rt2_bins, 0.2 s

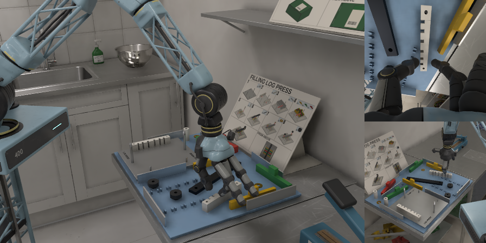R 730 87 875, 5 -3 -100, 84 -54 6, 29, tips 0 -27 175, 30 123 159, 0 25 178, -30 125 157. Camera 896 -880 1489, -24 90 -37, 97 24 -4

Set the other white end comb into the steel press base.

0 127 128 119 128 128 128 207 128 128 128 128 129 127 128 128 128 128 128 128
